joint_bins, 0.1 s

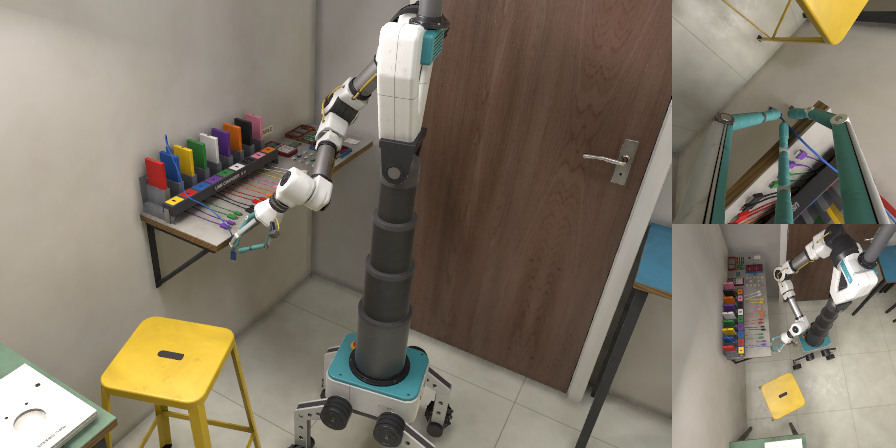R joints 42 16 -111 98 -4 -77 104, 441 93 790, 61 9 -79, 78 12 61, 13, tips 0 -13 200, 12 6 199, -11 6 200. Torso joints 521. Base. Camera -278 1327 1737, 27 -81 -52, -94 -34 4

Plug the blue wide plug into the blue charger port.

127 122 138 124 144 120 130 20 128 128 128 128 128 128 128 128 128 128 128 128 128
